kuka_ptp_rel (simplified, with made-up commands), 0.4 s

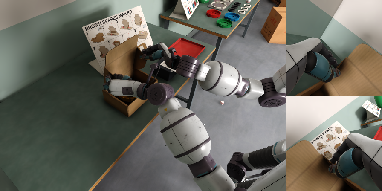R joints 20 10 -31 114 -43 -63 124, 699 -52 980, 84 38 -39, 44 -89 8, 1, tips 25 47 153, 29 71 156, 6 66 155. L joints 14 13 -16 117 -29 -50 113, 705 159 980, 82 -43 -38, -49 -87 -8, 3, tips 27 -48 153, 30 -74 157, 6 -68 155. Torso joints 543. Base. Camera 228 577 1540, 41 -54 -74, -80 -60 0

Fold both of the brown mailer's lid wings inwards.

R: PTP_REL {A1 -4.54, A2 0.96, A3 -0.65, A4 -0.86, A5 -10.05, A6 5.94, A7 8.84}
R: GRIP(0.0)
R: SET_thumb({thumb_x 0.0, thumb_y -1.2, thumb_z 0.7})
L: PTP_REL {A1 -5.15, A2 -0.76, A3 0.70, A4 -0.93, A5 -10.57, A6 8.51, A7 9.22}
L: GRIP(0.2)
L: SET_thumb({thumb_x -0.5, thumb_y 0.9, thumb_z 1.0})
